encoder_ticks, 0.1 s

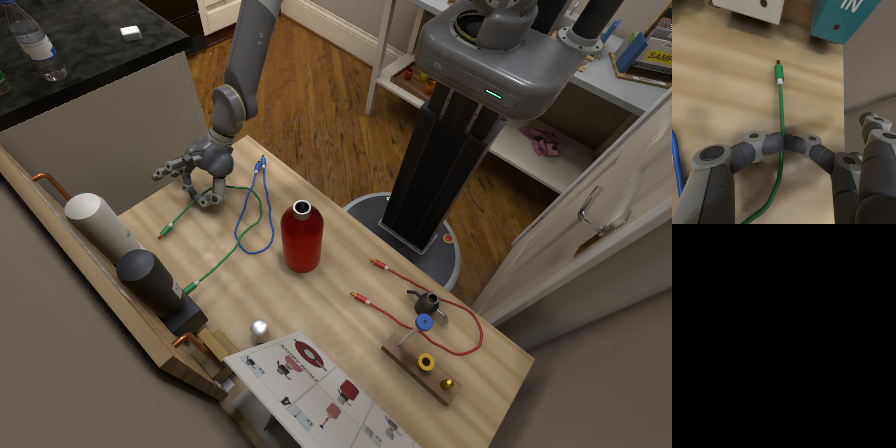R joints 75 81 37 94 26 -13 -10, 589 -393 27, 58 -10 -81, 6 -98 16, 0, tips 0 -11 160, 30 105 172, 0 7 162, -30 104 172. Torso joints 946. Camera 816 195 792, -46 -29 -84, -63 77 8
2900,2970,2467,3117,2339,1897,1938,0,0,-11,160,30,105,172,0,7,162,-30,104,172,946

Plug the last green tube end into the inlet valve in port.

2922,2983,2474,3127,2335,1872,1948,0,0,11,142,30,101,174,0,-26,134,-30,96,176,946
